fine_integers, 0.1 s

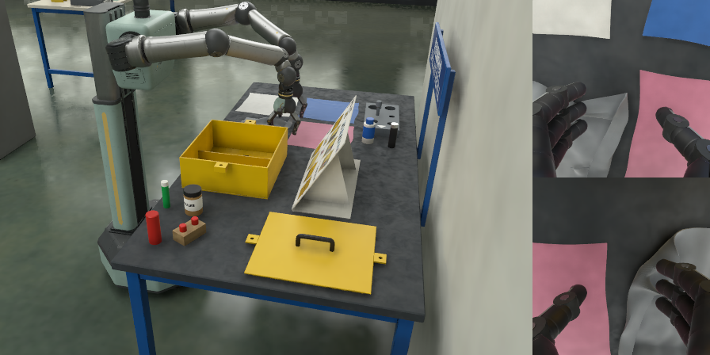R 650 -32 45, -3 -1 -100, -100 -1 3, 75, tips 0 -47 145, 23 45 147, 0 45 147, -23 46 147. L 653 144 50, -2 0 -100, 100 -1 -2, 75, tips 0 47 145, 23 -45 147, 0 -45 147, -23 -45 146. Base. Camera 969 -1943 912, -17 85 -49, 98 21 1
65008,-3229,4495,22099,-21922,-270,7453,0,-4696,14470,2303,4510,14710,0,4527,14677,-2303,4571,14669,65300,14408,5032,-22135,-22010,213,7502,0,4727,14503,2303,-4522,14676,0,-4545,14679,-2303,-4506,14640,0,0,0

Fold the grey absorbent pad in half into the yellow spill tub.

64287,-3268,8208,22096,-22105,-61,7478,0,-4741,14544,2303,4567,14732,0,4517,14616,-2303,4583,14661,64527,14404,8682,-22214,-22091,76,7494,0,4757,14541,2303,-4524,14710,0,-4577,14677,-2303,-4521,14632,10,-2,-2
